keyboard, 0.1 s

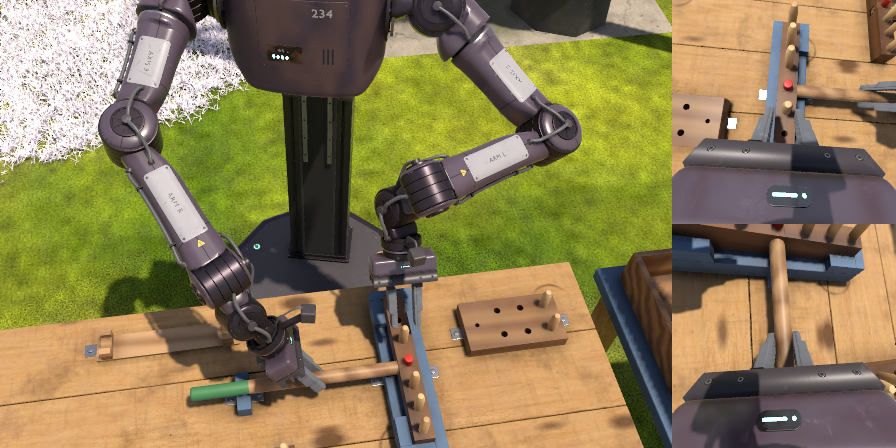R -18 1208 567, 57 81 -14, 14 -26 -96, 23. L 138 1152 653, 9 80 -60, -99 0 -14, 30. Camera 1250, 1 80 60, 100 -1 0

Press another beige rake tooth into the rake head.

R> x23 L> d7 r7 w8
